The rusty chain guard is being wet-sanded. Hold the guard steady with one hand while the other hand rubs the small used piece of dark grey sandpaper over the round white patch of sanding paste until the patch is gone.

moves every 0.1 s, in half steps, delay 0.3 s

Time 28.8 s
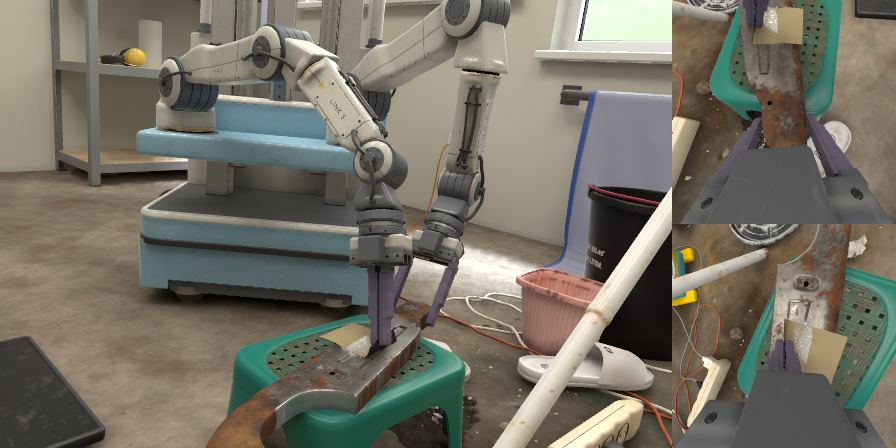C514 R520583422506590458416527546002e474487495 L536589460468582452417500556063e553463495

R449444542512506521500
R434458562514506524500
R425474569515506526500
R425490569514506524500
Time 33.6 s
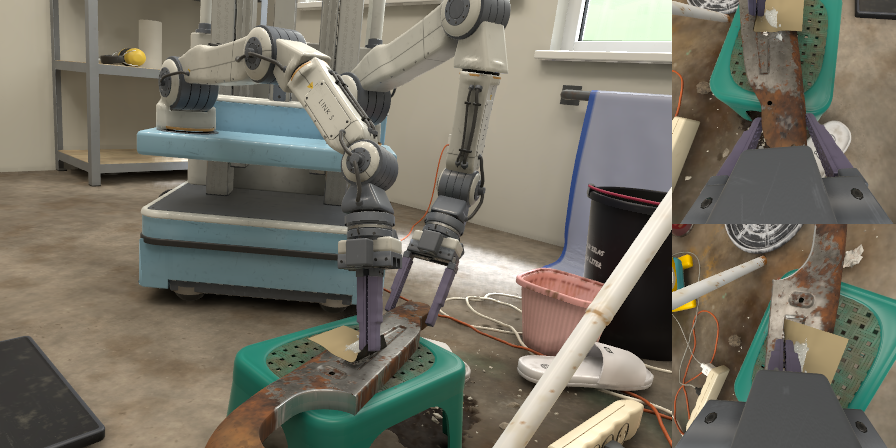C514 R516583416507590458416528546002e471488493 L536589460468582452417500556063e553463495

R500502520
R477502480
R463502453
R464502454
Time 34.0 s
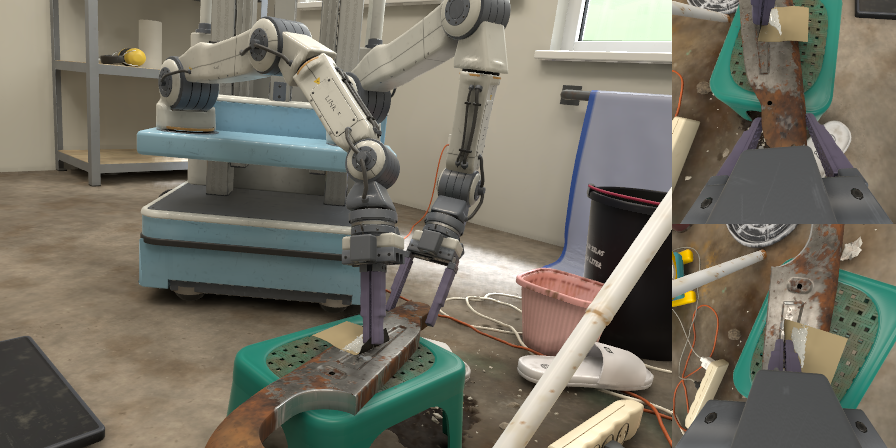C514 R518583423506590457416528546002e473484495 L536589460468582452417500556063e553463495

R483502488
R504502528
R521502555
R519502554
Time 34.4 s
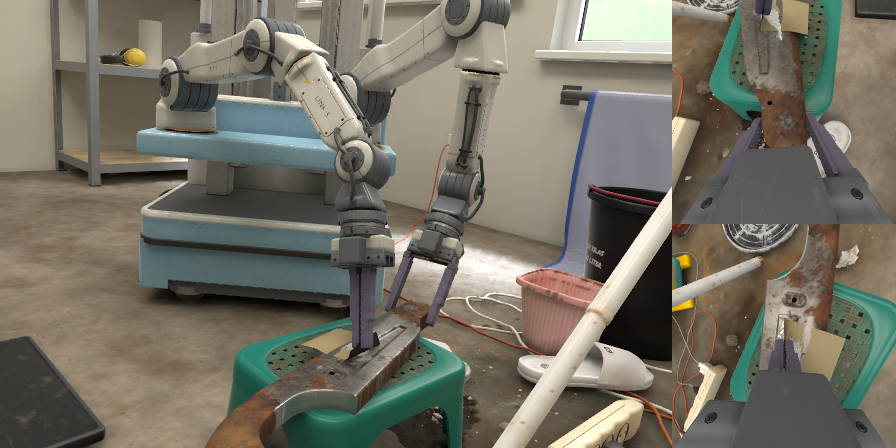C514 R513583418507590458416528546002e470485493 L536589460468582452417500556063e553463495

R499502518
R478502479
R466502450
R472502451
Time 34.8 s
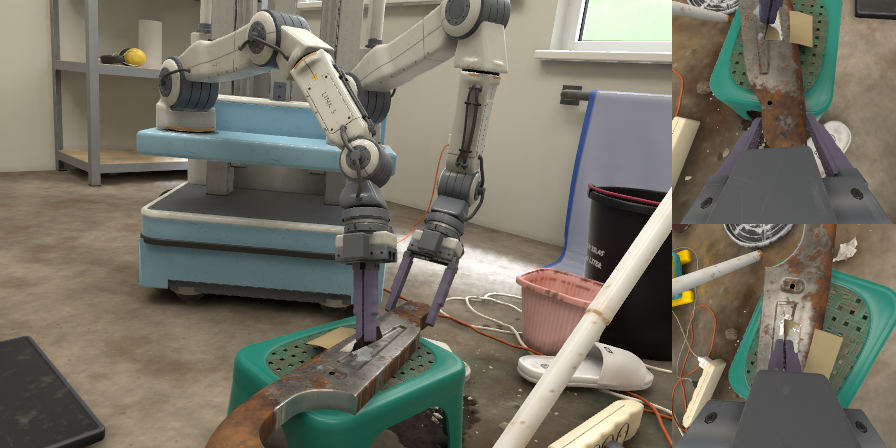C514 R515583424506590457416528546002e472482495 L536589460468582452417500556063e553463495

R494502482
R516502518
R536502546
R535502544
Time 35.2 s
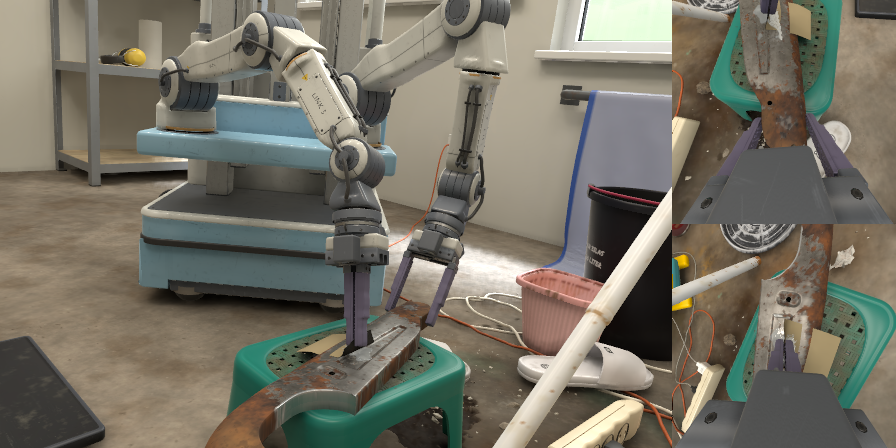C514 R511583419507590458416528546002e470483493 L536589460468582452417500556063e553463495

R517502509
R495502471
R481502444
R482502445
